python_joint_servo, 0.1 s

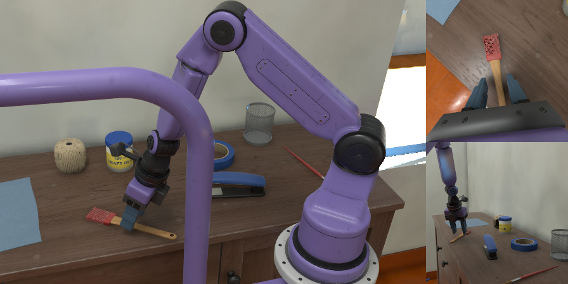R joints 42 -98 50 111 50 -1 132, 337 258 35, 19 26 -95, 81 -59 0, 43. Camera -493 379 754, 80 -28 -53, -30 -95 5
arm.servo_j([0.739, -1.716, 0.878, 1.941, 0.879, -0.014, 2.298])
arm.gripper.move(0.043)

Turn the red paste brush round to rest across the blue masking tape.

arm.servo_j([0.804, -1.776, 0.942, 1.873, 0.877, -0.012, 2.296])
